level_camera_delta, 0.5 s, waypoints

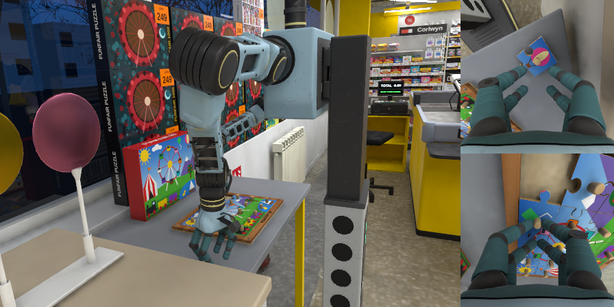R -77 480 1198, -3 99 -14, 97 -1 -25, 11, tips 18 -13 131, 19 13 131, -19 7 130, -19 -8 130. L -62 456 762, -4 100 5, -75 0 -66, 32, tips 18 24 131, 19 -24 131, -19 -24 131, -19 24 131. Base. Camera 518, -1 25 97, 100 5 0

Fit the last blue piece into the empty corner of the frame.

R518469546504500500522t500488499i500511499m500516501r500484501 L502507502507510506501t500501500i500500500m500500500r500500500 B500500500
